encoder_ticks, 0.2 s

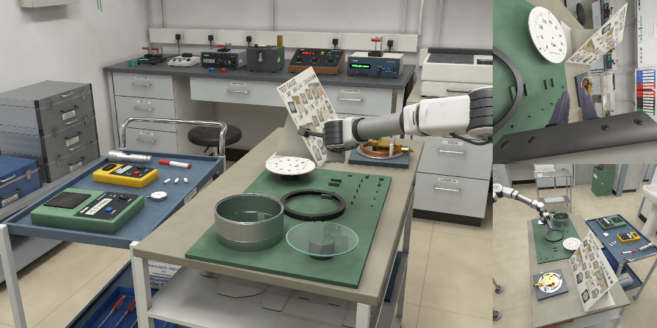R joints -54 113 111 92 -7 42 2, 828 -88 165, 22 -88 -43, 11 -41 90, 21. Torso joints 613. Base. Camera 547 1307 632, 34 -87 -35, -93 -36 -2
1437,3331,3309,3098,1963,2528,2072,21,613,0,0,2048

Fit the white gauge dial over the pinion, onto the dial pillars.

1450,3334,3321,3114,1958,2464,2053,21,613,0,0,2048
